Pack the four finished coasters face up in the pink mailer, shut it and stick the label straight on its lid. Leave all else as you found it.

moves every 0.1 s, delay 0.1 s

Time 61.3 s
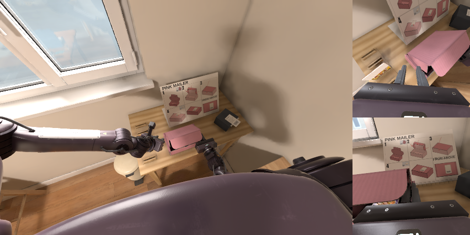C555 R534679345467511594595502532002e599614257 L479665329529580552587501451026e397565279 E486555

L530504542499523500500e538499526
L538516528499513500500
L540523513
L529522500500500500500
R499502499498500500524 L515516494
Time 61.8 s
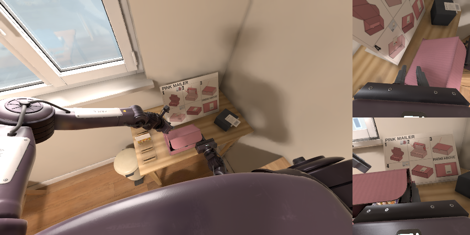C555 R534679344467511594594502533002e599614257 L496670349544582537565500424026e415567289 E486555

L505508494
hold
R499502499499499499500
hold
hold
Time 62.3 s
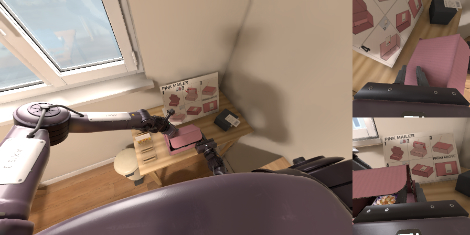C555 R534680344467512594594503533026e599614257 L500674347544582537565500424026e418571290 E486555

R500498496
R504497487
R508496476
R514495464e513490490
R515491457500498499500e519484491
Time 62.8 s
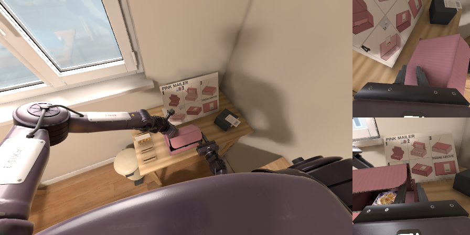C555 R536679339467512594594503533026e601613254 L500674347544582537565500424026e418571290 E486555

R505479459497491497500
R490468466495484496500
R471467475494482495500
R453473482495484496500
R443484486498490498500
